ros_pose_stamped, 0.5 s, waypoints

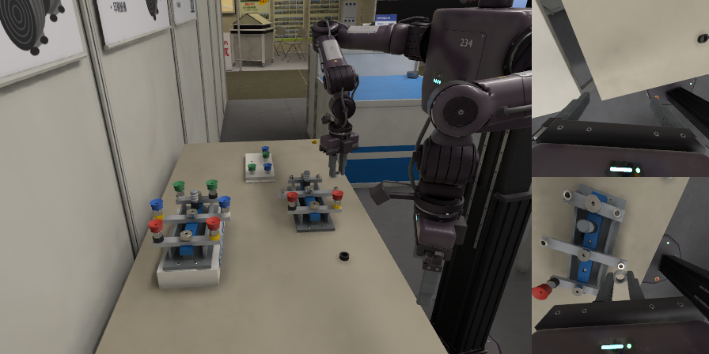R 352 -155 128, 0 0 -100, -98 -20 0, 24. L 436 383 190, 0 0 -100, -52 -86 0, 110. Base. Camera 798 792 609, -20 -88 -44, -97 23 -2
right_pose: {position: {x: 0.3517, y: -0.1554, z: 0.1279}, orientation: {x: 0.775, y: -0.632, z: 0.002, w: 0.001}}
right_gripper: {position: 0.0235}
left_pose: {position: {x: 0.4359, y: 0.3830, z: 0.1902}, orientation: {x: 0.963, y: -0.269, z: 0.000, w: 0.000}}
left_gripper: {position: 0.1100}
base: {forward: 0.0000, left: 0.0000, turn_left: 0.000}

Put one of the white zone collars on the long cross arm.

right_pose: {position: {x: 0.3513, y: -0.1564, z: 0.1051}, orientation: {x: 0.775, y: -0.631, z: 0.002, w: 0.001}}
right_gripper: {position: 0.0000}
left_pose: {position: {x: 0.4358, y: 0.3830, z: 0.1902}, orientation: {x: 0.963, y: -0.269, z: 0.000, w: 0.000}}
